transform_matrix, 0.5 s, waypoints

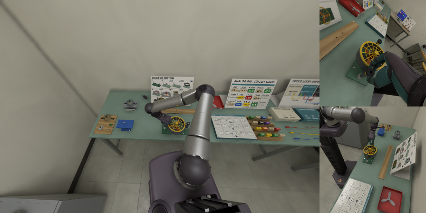R 443 16 118, 1 0 -100, -25 -97 0, 21, tips 14 25 124, 24 60 125, 6 60 125, -10 43 56, -22 42 51. Base. Head -10 52. Camera 16 141 900, 61 -11 -79, -17 -99 0
matrix: 0.969 -0.247 0.005 0.443 -0.247 -0.969 0.001 0.016 0.005 -0.002 -1.000 0.118; gripper: 0.021; thumb: 0.014 0.025 0.124; index: 0.024 0.060 0.125; middle: 0.006 0.060 0.125; ring: -0.010 0.043 0.056; little: -0.022 0.042 0.051
base: 0.000 0.000 0.000
head: -0.173 0.907

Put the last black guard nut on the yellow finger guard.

matrix: -0.027 -1.000 0.004 0.444 -1.000 0.027 -0.003 0.021 0.003 -0.004 -1.000 0.117; gripper: 0.006; thumb: 0.019 0.043 0.119; index: 0.022 0.048 0.121; middle: 0.006 0.059 0.124; little: -0.021 0.042 0.051
head: -0.171 0.905
